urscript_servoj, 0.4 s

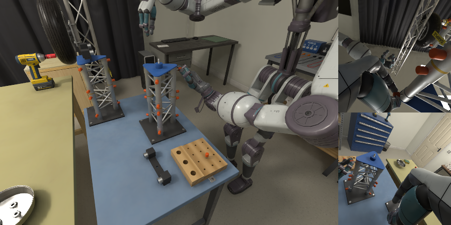R joints 32 68 -7 117 87 -76 -15, 561 -381 1134, 0 0 -100, 70 71 0, 11, tips 22 36 153, 23 81 155, 8 54 92. L joints 53 24 -104 100 -108 -81 21, 493 -107 1011, 69 19 70, -1 97 -26, 0, tips 22 -43 152, 24 -73 154, 9 -55 79. Torso joints 546. Base. Camera 797 528 1283, -29 -75 -60, -93 36 -1
servoj([0.5612, 1.1899, -0.1244, 2.0427, 1.5192, -1.3215, -0.2612]) # right
rq_move(231) # right
set_thumb([0.022, 0.036, 0.153]) # right
set_index([0.023, 0.081, 0.155]) # right
set_middle([0.008, 0.054, 0.092]) # right
servoj([0.9262, 0.4168, -1.8117, 1.7405, -1.8921, -1.4172, 0.3746]) # left
rq_move(254) # left
set_thumb([0.022, -0.043, 0.152]) # left
set_index([0.024, -0.073, 0.154]) # left
set_middle([0.009, -0.055, 0.079]) # left
set_torso([0.546])
set_base([0.000, 0.000, 0.0000])

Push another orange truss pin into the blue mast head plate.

servoj([0.5624, 1.1893, -0.1250, 2.0423, 1.5192, -1.3220, -0.2611]) # right
rq_move(230) # right
set_thumb([0.022, 0.035, 0.153]) # right
set_index([0.023, 0.080, 0.155]) # right
set_middle([0.008, 0.054, 0.093]) # right
servoj([0.9326, 0.4143, -1.8011, 1.7240, -1.8864, -1.4134, 0.3913]) # left
rq_move(255) # left
set_thumb([0.023, -0.050, 0.150]) # left
set_index([0.026, -0.066, 0.152]) # left
